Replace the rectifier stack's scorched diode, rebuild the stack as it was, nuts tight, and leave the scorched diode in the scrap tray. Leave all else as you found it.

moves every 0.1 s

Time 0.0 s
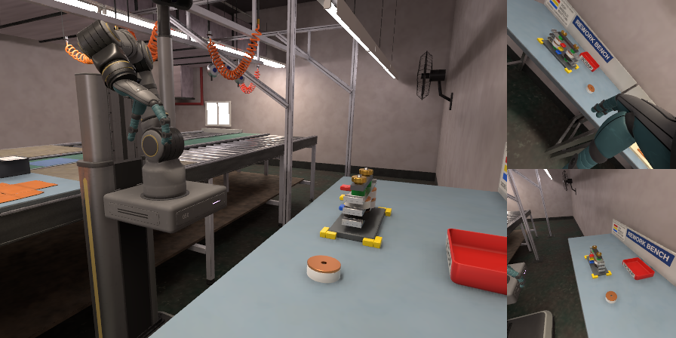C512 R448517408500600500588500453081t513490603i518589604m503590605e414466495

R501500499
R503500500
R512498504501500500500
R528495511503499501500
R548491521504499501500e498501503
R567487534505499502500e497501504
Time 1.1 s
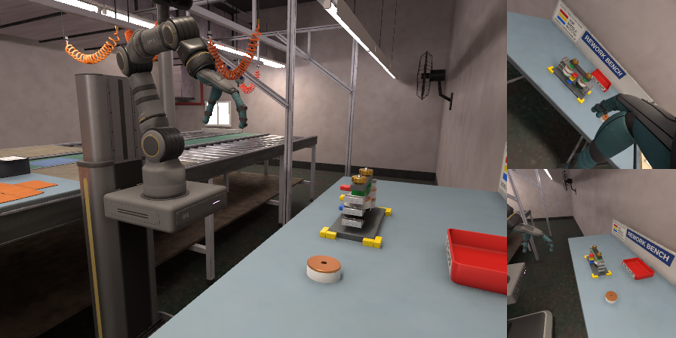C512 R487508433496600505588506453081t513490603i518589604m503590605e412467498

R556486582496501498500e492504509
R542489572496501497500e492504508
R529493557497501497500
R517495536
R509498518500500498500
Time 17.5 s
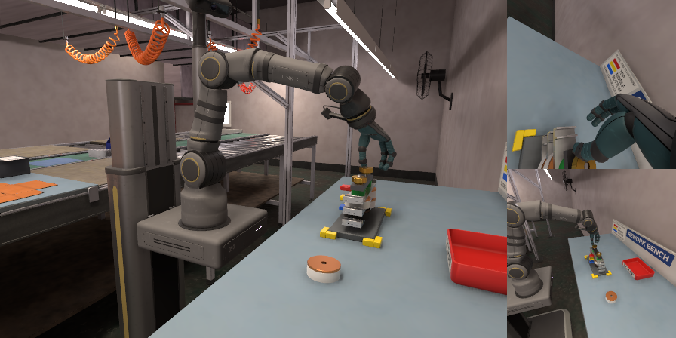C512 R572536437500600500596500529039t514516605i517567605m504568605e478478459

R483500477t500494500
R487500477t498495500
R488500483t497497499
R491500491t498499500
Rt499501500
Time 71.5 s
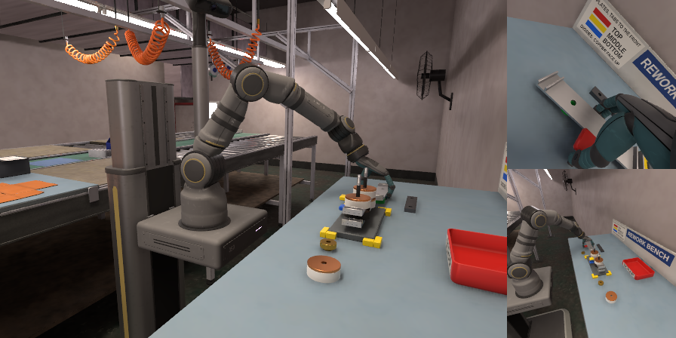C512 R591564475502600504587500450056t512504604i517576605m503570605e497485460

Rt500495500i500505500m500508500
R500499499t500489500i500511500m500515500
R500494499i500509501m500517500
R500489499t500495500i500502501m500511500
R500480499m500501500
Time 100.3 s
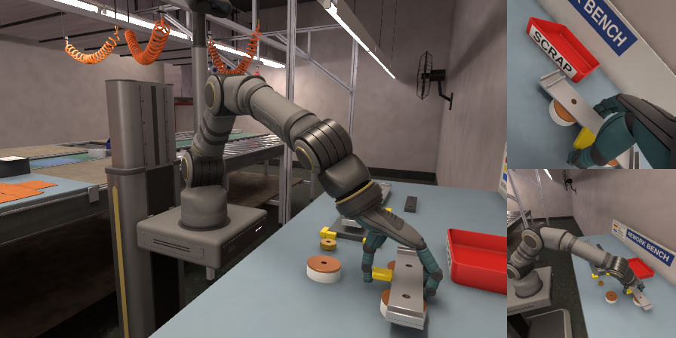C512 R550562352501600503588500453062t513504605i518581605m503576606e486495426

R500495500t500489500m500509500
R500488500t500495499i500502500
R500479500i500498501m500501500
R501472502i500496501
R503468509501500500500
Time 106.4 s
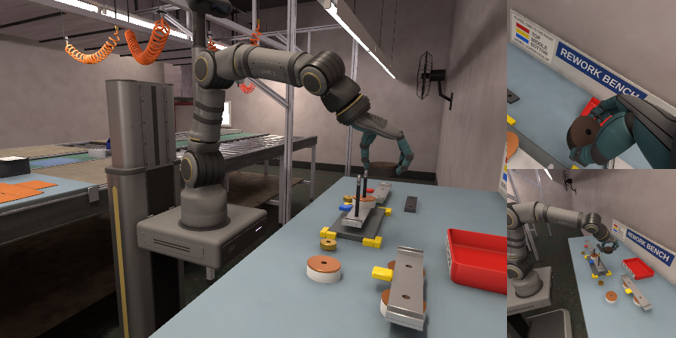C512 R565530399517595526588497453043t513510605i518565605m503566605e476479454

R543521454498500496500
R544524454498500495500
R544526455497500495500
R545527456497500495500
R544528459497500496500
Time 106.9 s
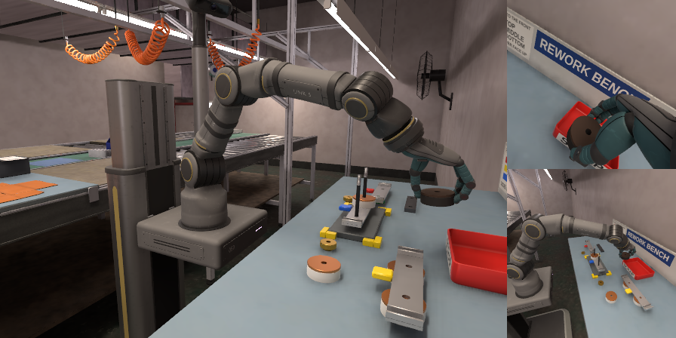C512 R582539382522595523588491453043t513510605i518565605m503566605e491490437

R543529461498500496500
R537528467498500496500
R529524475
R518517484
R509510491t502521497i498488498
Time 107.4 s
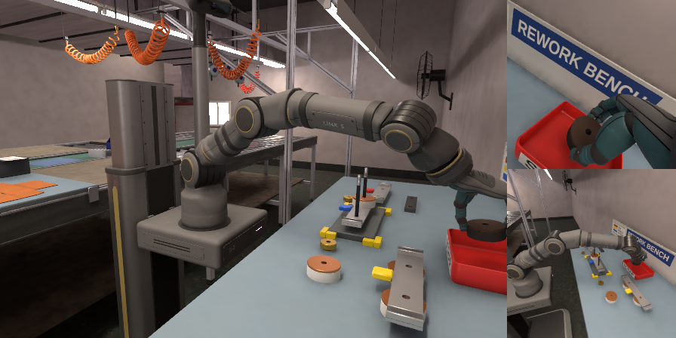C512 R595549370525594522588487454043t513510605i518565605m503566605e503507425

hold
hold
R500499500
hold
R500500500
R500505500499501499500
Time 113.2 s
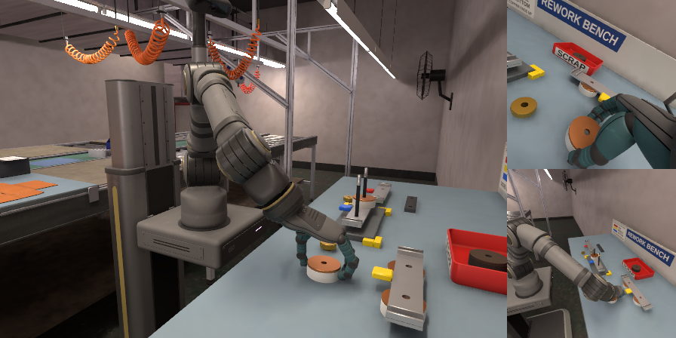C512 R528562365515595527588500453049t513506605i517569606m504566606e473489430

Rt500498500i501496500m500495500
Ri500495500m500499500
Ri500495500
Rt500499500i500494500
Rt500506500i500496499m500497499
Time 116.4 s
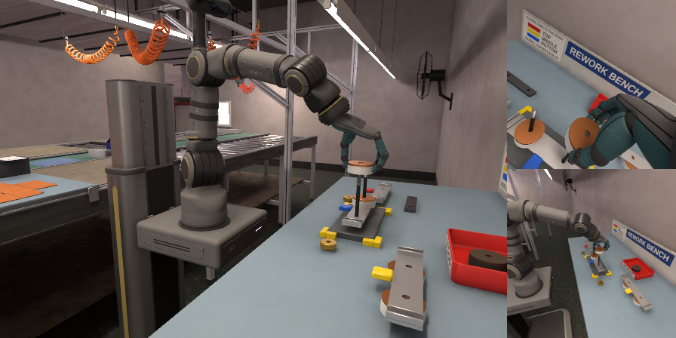C512 R557530410515596525588499453043t513506605i518562605m503562606e470477463

R500505501
R500505500499500501500
R500505500
R500505499
R500505499
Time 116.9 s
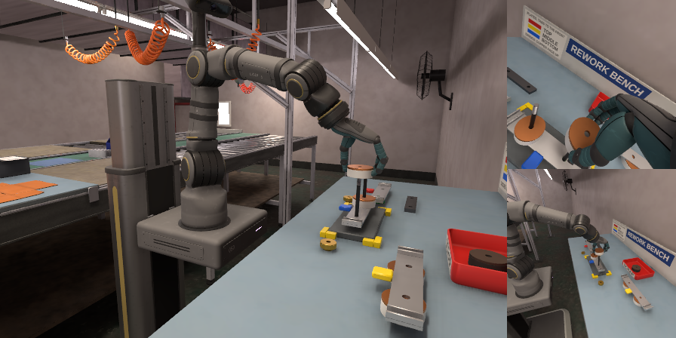C512 R557533411514596524588499453043t513506605i518562605m503562606e470477463

R500504499
hold
hold
hold
hold
R500508499
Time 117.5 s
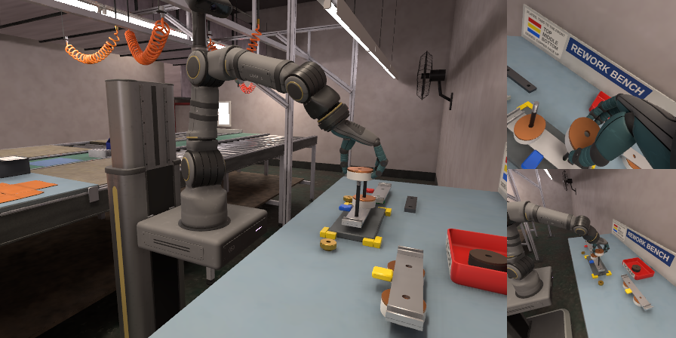C512 R557534410514596524588499453043t513506605i518562605m503562606e470477463

R500518499
R500530499
R500536499
R499540500
R500540500
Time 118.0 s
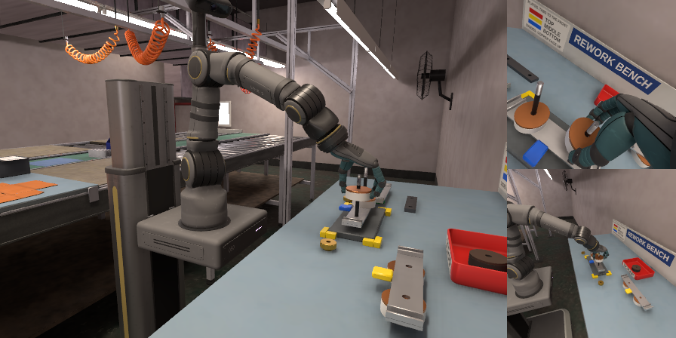C512 R556546410514596524588499453043t513506605i518562605m503562606e472477461

R500535500
R500526500
R500516499
hold
R500502499
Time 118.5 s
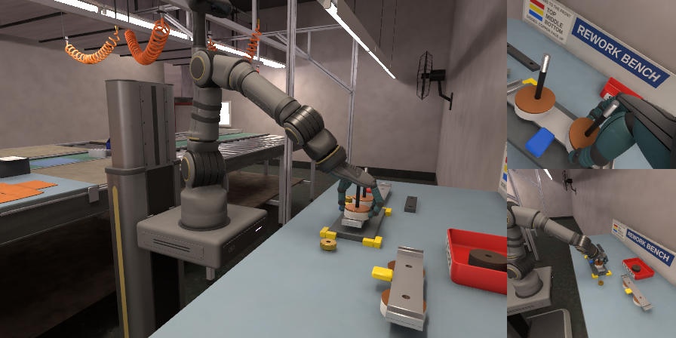C512 R557554410514596524588499453043t513506605i518562605m503562605e474478458

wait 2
R500500500t500510500i499494499m501496499
Rt501500500i500499500m500499500
R500501500t500499500i500501500m500501500
Rt500499500i500502500m500502500
Rt500499500i500502500m500503500
R500499499t500498500i500503500m500503500
R500493499t500493500i500512500m500512500
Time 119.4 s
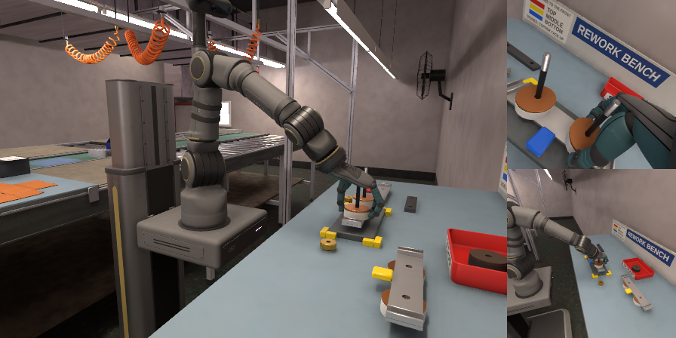C512 R556555411514596524588499453050t513503605i518565606m503565606e474478458

R500486499t500488500i500517500m500517500
R500474500t500488499i500516500m500520500
R500464500i500512499m500513499
R500456500
R500452499t499500500
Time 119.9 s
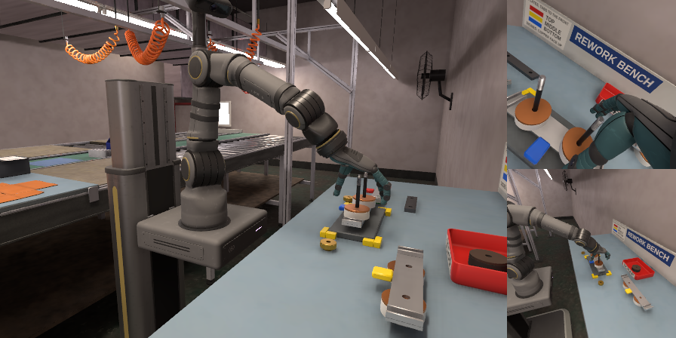C512 R556545411514596524588499453081t513490603i518586605m503587605e472477461

R500452499t500501501
R500456497
R497467488499500501500
R493480475497500501500t500501500
R488496458495500503500
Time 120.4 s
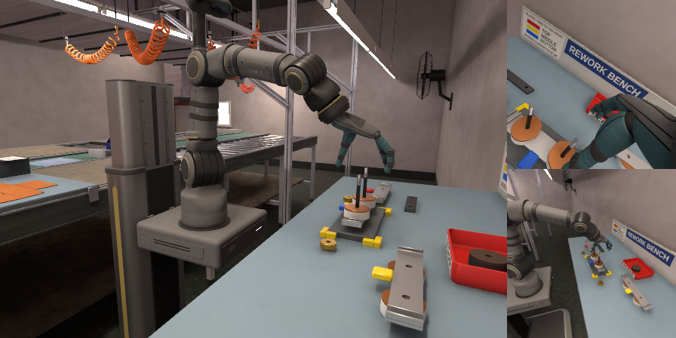C512 R556529408513597523588499453081t513491604i518587605m503588605e470477462

R486508445493500504500
R486518437492500504500
R488523434492499504500
R491527433492499504500
R494528434492499505500
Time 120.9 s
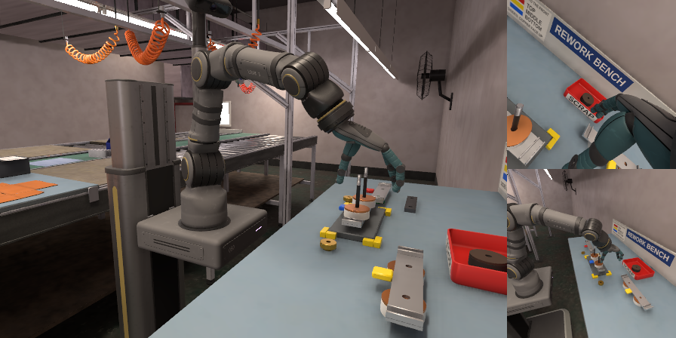C512 R550535384508599513589499454081t513491604i518587605m503588605e476480450

R498530434492500505500
R501532436492500505500
R503535438492500504500
R505536443493500503500
R505534457494500502500
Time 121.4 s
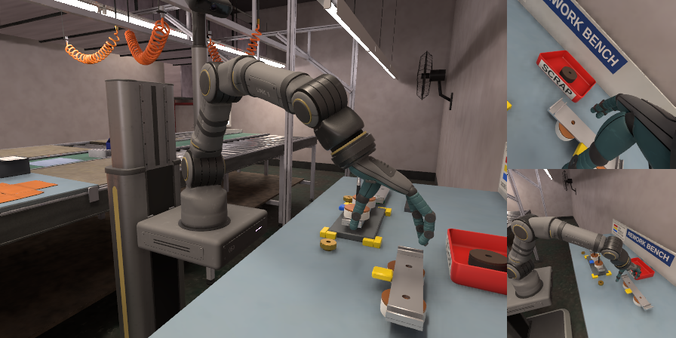C512 R550548359501600504589500455081t513491604i518587605m503588605e483489432

R504529472
R502519486
hold
R500503499499500500500
hold
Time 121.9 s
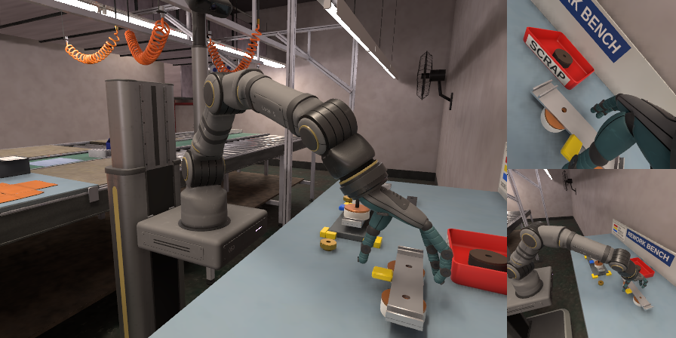C512 R550555352500600500589500454081t513491604i518587605m503588605e486494427

hold
hold
R500506501t500508501i499494500m500495500
R500512501500501500500
R500514501t500507500i500495500m500494500
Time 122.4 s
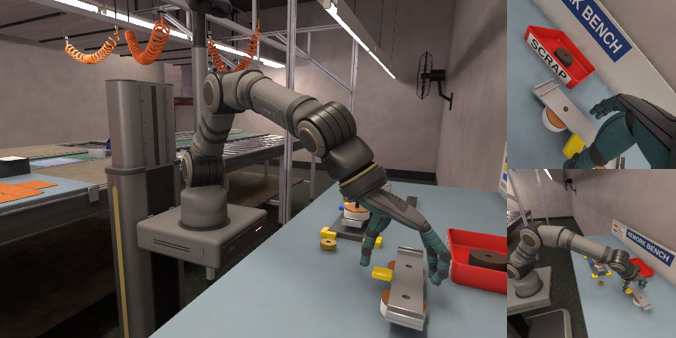C512 R550557352500600500589500454073t513497604i518582605m503584605e486494427

R500512500t500505500i500495500m500495500
Rt500505500i500494500m500495500
Rt500506500i500495500m500495500
R500501500t500503500i500499500m500495500
Rt499500500i500501500m500495500
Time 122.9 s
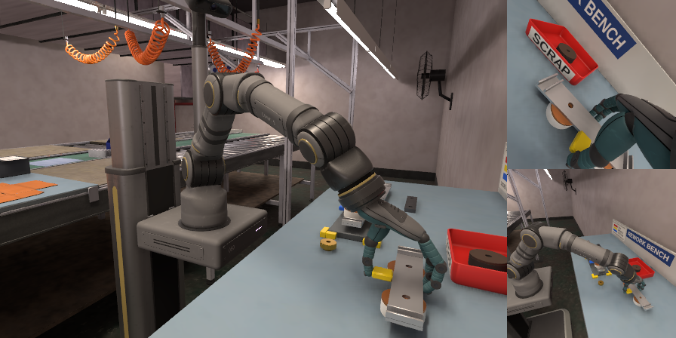C512 R550560352500600500589500454063t513502604i518578605m503577605e486494426

Rt500505500i500496500m500499500
Rt500514500i500490500m500497500
Rt501522499i500486500m500494500
Rt501524498i500485500m500493499
Ri499484500m500492500
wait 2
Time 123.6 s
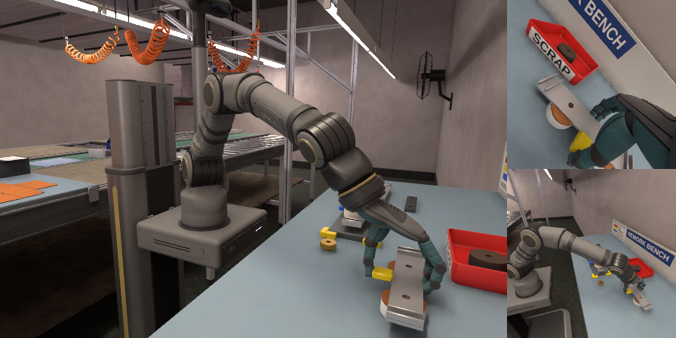C512 R550560352500600500589500454060t513504604i517576605m503576605e486494426

R500493500
R501484501
R503474510
R507467521
R510465537
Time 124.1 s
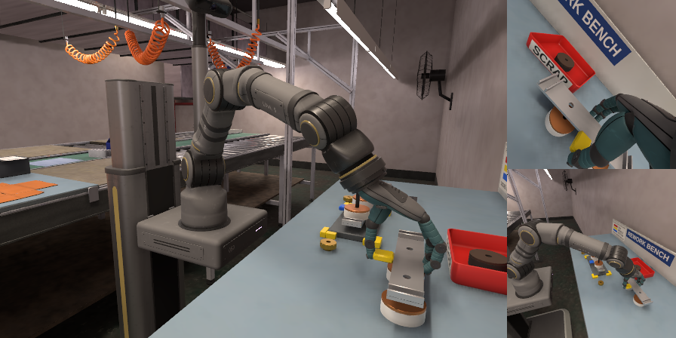C512 R551553356500600500589500454060t513504604i517576605m503576605e485492429

R513465548
R514467558
R513469562
R511472564501501500500
R509474565
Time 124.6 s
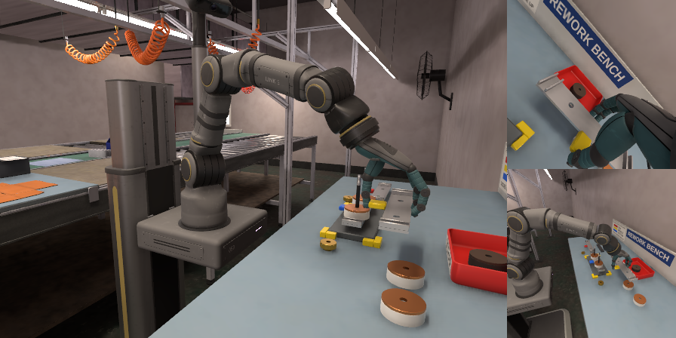C512 R557540378500600500588500453059t513504604i517576605m503576605e482483445

R507476566
R506478567
R503480568
R501483568
R499486568
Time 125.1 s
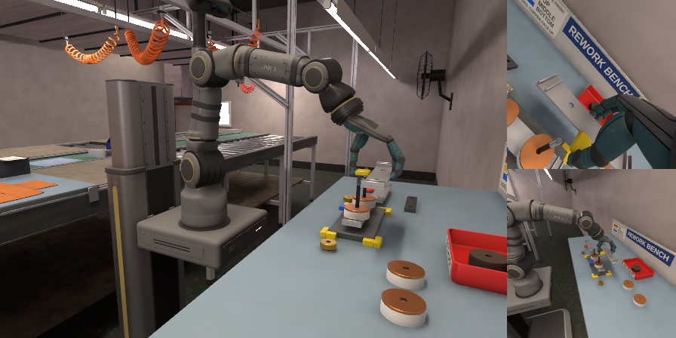C512 R559532405500600500588500453059t513504604i517576605m503576605e473478460

R497491564
R496499552
R496505537
R498507520
hold
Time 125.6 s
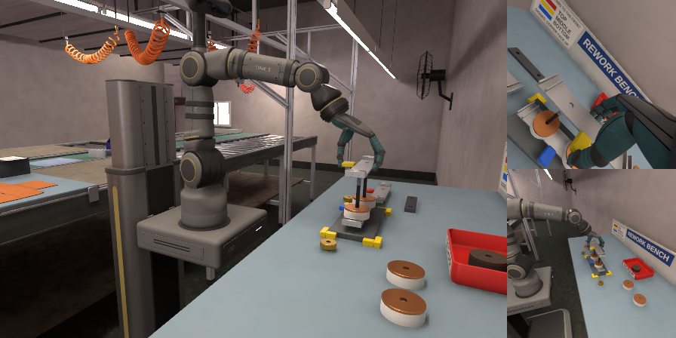C512 R558532422500600500588500453059t513504604i517576605m503576605e465477469

hold
R500500500
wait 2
R500500500499500500500
R500500500498499500500
R499502500
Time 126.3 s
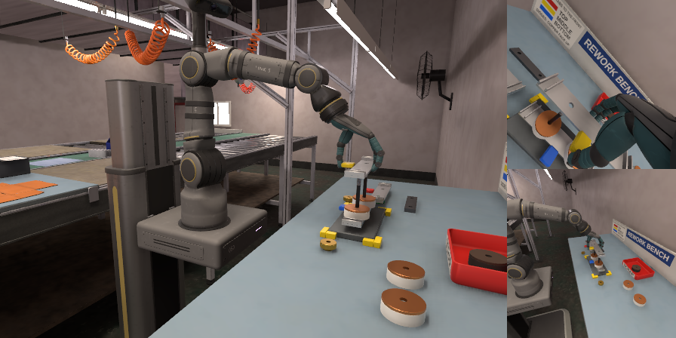C512 R558533423500600500588500453059t513504604i517576605m503576605e465477470

R499503500498499500500
R499505499
R500505499
R500505499
R501505499
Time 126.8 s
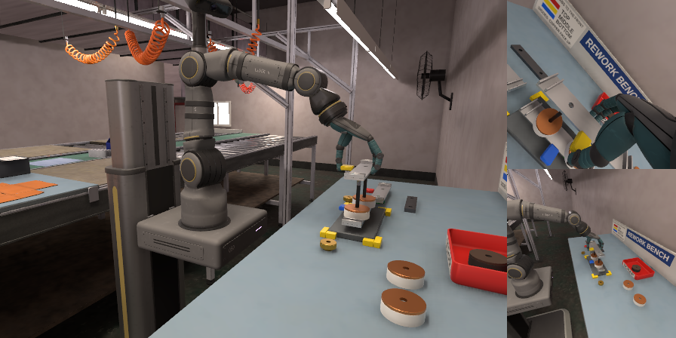C512 R558534423500600498589499454059t513504604i517576605m503576605e464477470

R500505500
hold
hold
hold
hold
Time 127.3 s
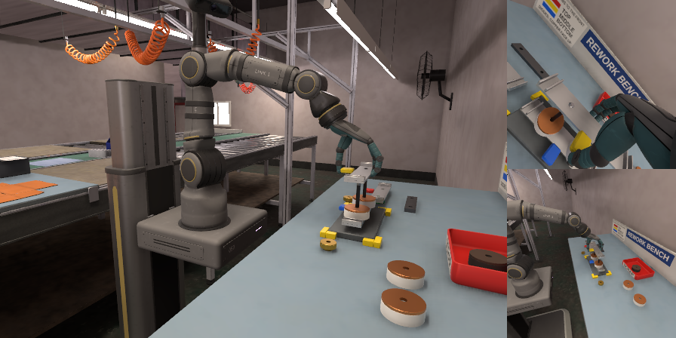C512 R558536423500600498589499454059t513504604i517576605m503577606e465477470

R500506499
R500513499
R500523499
R500530500
R500532500
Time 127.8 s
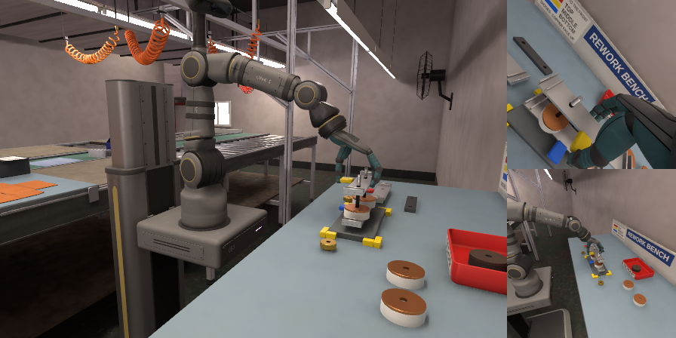C512 R558543423500600498589499454059t513504604i517576605m503577606e466477469

R500531500
R500525499
R500519499
R500511499
hold
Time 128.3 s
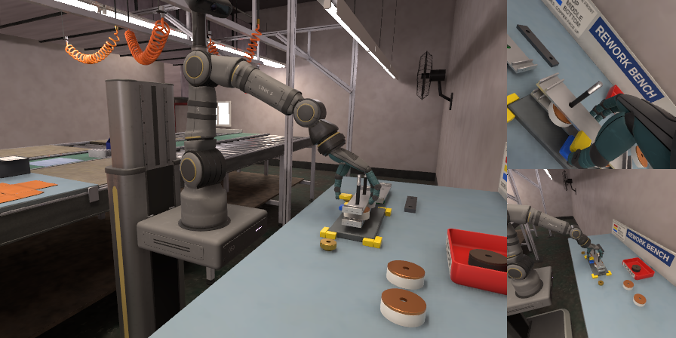C512 R558551423500600498589499454059t513504604i517576605m503577606e468477467

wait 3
R500500499t501512500i500492501m500496500
Rt499500500i500499500m500499500
R500501499t500499500i500501500m500501500
Rt500499500i500502500m500502500
Rt500499500i500502500m500502500
R500498500t500498500i500502500m500503500
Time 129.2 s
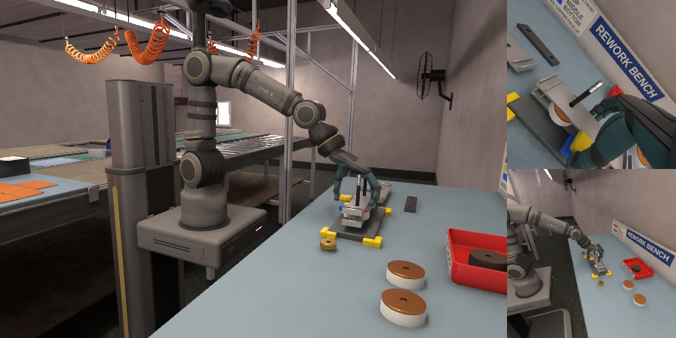C512 R558552423500600498589499454065t513502604i517579605m503579606e468477467

R500490500t500492500i500506500m500507500
R500478499i500505500m500505500
R500461497
R500446493t500499500
R498437483
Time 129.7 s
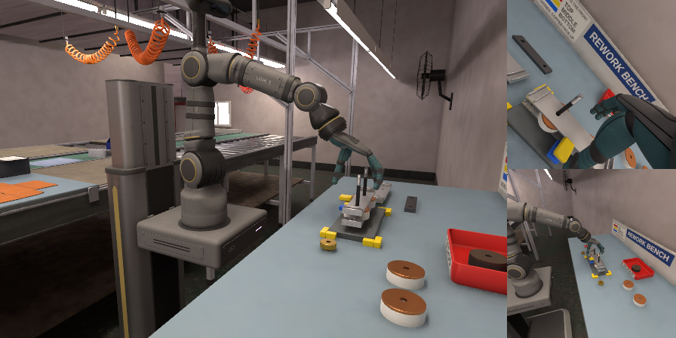C512 R558540422500600498589499454078t513494604i518584605m503584606e466477469

R497437471
R494448454
R493463441501500500500
R492482431
R492497426
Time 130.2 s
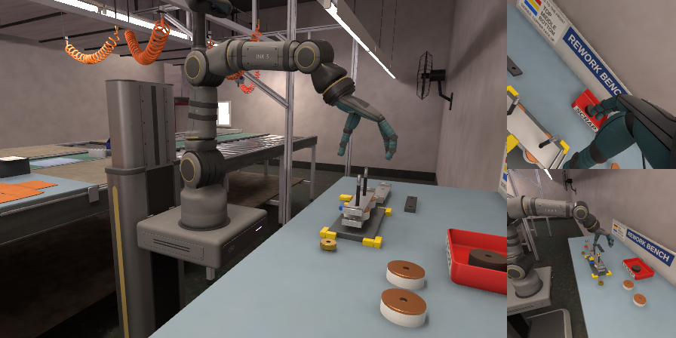C512 R555523403500600499589499454078t513494605i518584605m503584606e469477464

R492510426
R492519426500501500500
R492525428
R493530429e522517453
R494534431500500500500
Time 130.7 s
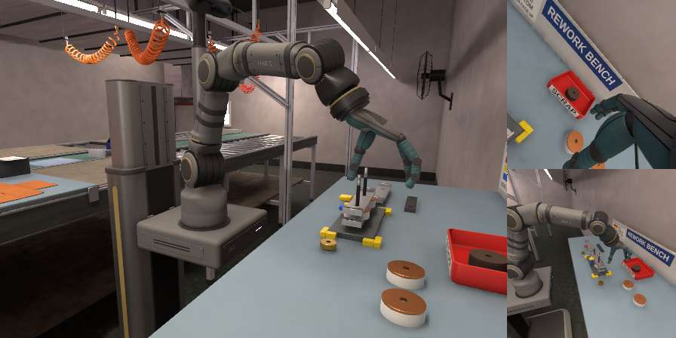C512 R552531374500600499588500453078t513494605i518584605m503584606e479481449

R494537433
R495540435
R495542437500501500500
R496544440
R496545445
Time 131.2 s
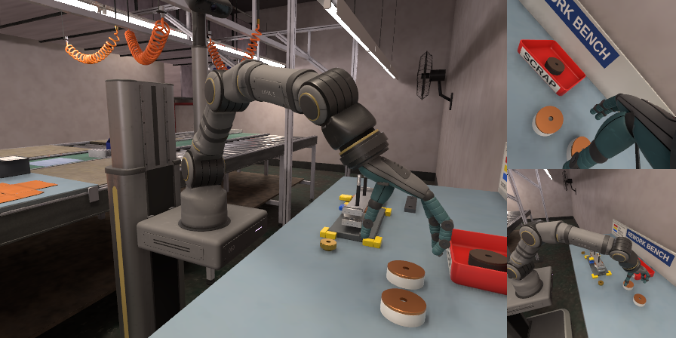C512 R549547349499600500588501453078t513494605i518584605m503584606e486493429

R497541459
R498535474500500499500
R499522488
hold
hold
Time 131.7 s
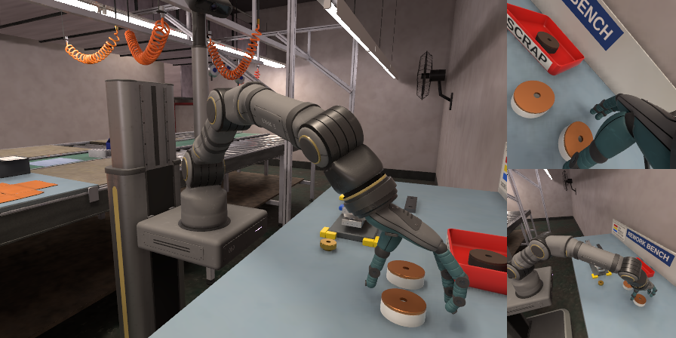C512 R548558340500600500588500453078t513494605i518584605m503584606e488503419

hold
R500500500
hold
R499502500t500505500i500495500m501496500
R497505500
R497508500t500504500i500496500m500496500
R497510500t500504500i500496500m500496500
